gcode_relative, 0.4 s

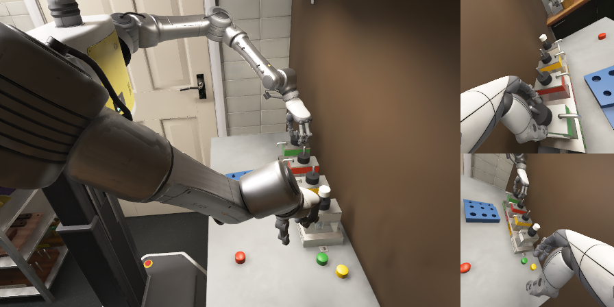R 552 -340 1100, 0 0 -100, 71 71 0, 52, tips 13 16 134, 26 85 135, 7 85 135, -11 44 71. L 684 191 1004, 0 0 -100, -47 88 0, 46, tips 13 -19 134, 26 -81 136, 7 -81 135, -11 -46 61. Base. Camera 431 -769 1615, -1 82 -57, 100 -3 -7

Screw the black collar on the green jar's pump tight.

T1 G91 G1 X-0.1 Y-0.3 Z-0.1 A0.0 B0.0 C0.0 S52.4
T2 G91 G1 X-0.7 Y-1.7 Z0.2 A0.0 B0.0 C0.0 S51.2
T2 M100 (thumb) -0.1 -1.4 0.0
T2 M100 (ring) 0.1 1.1 5.8
